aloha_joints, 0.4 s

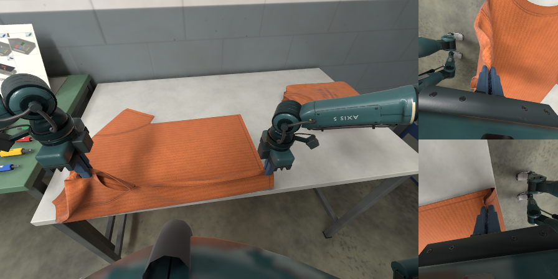R joints 93 50 -119 105 -95 63 -34, 428 -243 880, 0 0 -100, -100 1 0, 3. L joints 79 56 -82 112 -96 92 -35, 423 240 985, -1 0 -100, 100 -1 -1, 3. Torso joints 446. Base. Head -9 46. Camera 109 -12 1375, 69 -10 -72, -15 -99 0
[1.376, 0.974, -1.424, 1.946, -1.670, 1.603, -0.613, 0.03, 1.628, 0.870, -2.085, 1.835, -1.656, 1.107, -0.588, 0.03, 0.446, 0.000, 0.000, 0.000, -0.150, 0.800]

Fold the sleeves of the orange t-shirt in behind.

[1.371, 0.877, -1.428, 1.754, -1.695, 1.587, -0.710, 0.02, 1.606, 0.834, -2.070, 1.757, -1.632, 1.101, -0.633, 0.02, 0.446, 0.000, 0.000, 0.000, -0.148, 0.802]
